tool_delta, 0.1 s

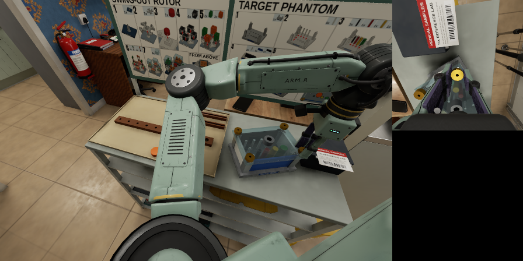R 328 369 268, 0 100 0, -41 0 -91, 24. Base. Head -23 47. Camera 1347, 0 73 68, 100 0 0

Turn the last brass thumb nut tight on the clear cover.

R500499500500500556491 B500500500
